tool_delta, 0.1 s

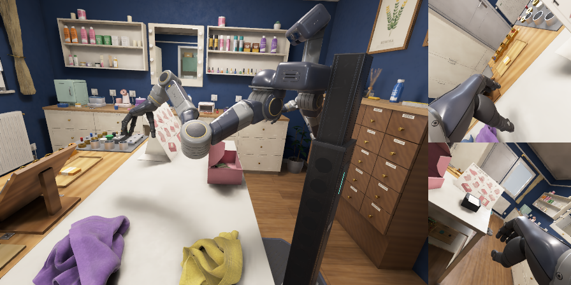R 402 278 1372, -42 91 4, -90 -42 9, 28, tips 15 26 124, 21 69 125, 4 68 125, -12 69 121, -28 71 109. L -285 232 772, -3 97 -24, 99 0 -10, 87, tips 15 6 125, 21 -95 127, 4 -99 125, -12 -99 122, -28 -98 105. Base. Camera 1251, 1 32 95, 100 -5 0

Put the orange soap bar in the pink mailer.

R500500500500500500501t500500500i500501500r500500500 L499500500500500500501i501496498m500500500r500500500l500499499 B548534500
